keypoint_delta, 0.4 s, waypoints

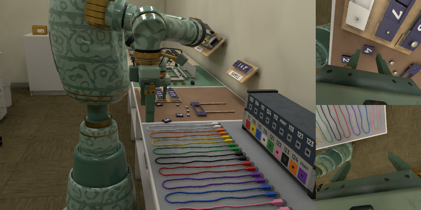R -21 268 702, 0 100 0, 15 0 -99, 110. L 23 510 1513, 0 100 0, 96 0 28, 47. Base. Camera 557, 1 34 94, 100 -3 0

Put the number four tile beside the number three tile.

R500500500 L501531499 B500500500
